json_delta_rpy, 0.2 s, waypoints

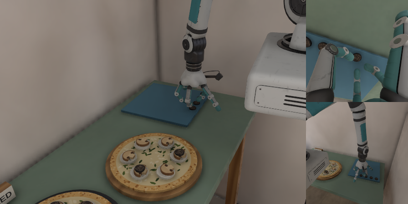R 419 -243 39, 0 0 -100, 58 82 0, 36, tips 0 -26 132, 113 -37 129, 16 21 132, -15 21 132, -112 -37 129. Base. Camera 107 694 574, 41 -78 -47, -89 -44 -5

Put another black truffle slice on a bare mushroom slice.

{"arm": {"position": {"x": 1.8, "y": 0.9, "z": -26.0}, "index": {"index_x": -0.5, "index_y": 0.5, "index_z": 0.6}, "middle": {"middle_x": -0.2, "middle_y": -0.3, "middle_z": 0.0}, "ring": {"ring_x": 0.0, "ring_y": 0.1, "ring_z": -0.1}, "little": {"little_x": 0.6, "little_y": 0.4, "little_z": 0.8}}, "base": {"forward": 0.3, "left": 0.0, "turn_left": 0.0}}
